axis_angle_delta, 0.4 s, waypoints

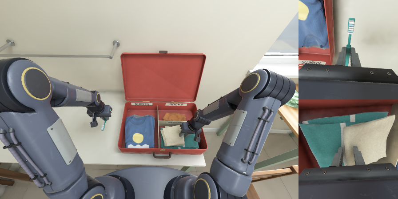R 388 -220 58, 0 24 -97, 1 97 24, 26. L 432 255 194, 17 0 -98, 1 100 0, 11. Base. Head 0 50. Camera 50 0 821, 64 0 -77, 0 -100 0

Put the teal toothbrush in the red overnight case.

right position: 1.3 -4.3 12.2; rotation: -1.00 -0.01 0.01 9.8
left position: 0.0 0.0 0.0; gripper: 0.0
base: 0.0 0.0 0.0
head: -0.1 -0.1
